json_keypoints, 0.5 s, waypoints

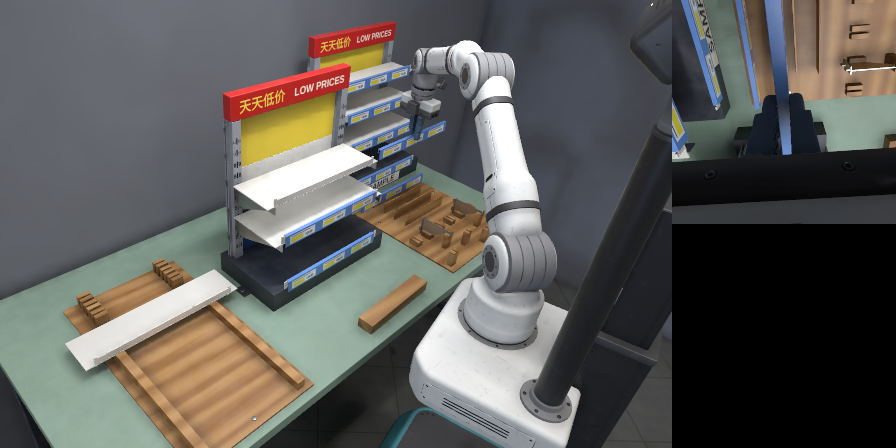R 508 -509 277, 1 0 -100, -98 21 -1, 9. Base. Camera -20 883 937, 40 -72 -57, -84 -53 8
{"arm": {"points": [507.0, -508.5, 397.2, 522.2, -512.0, 277.3, 493.7, -506.1, 277.0]}, "base": [0.0, 0.0, 0.000]}

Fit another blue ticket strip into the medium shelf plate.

{"arm": {"points": [505.1, -391.1, 492.1, 515.8, -393.7, 372.2, 496.3, -389.6, 372.0]}, "base": [0.1, 0.0, 0.000]}
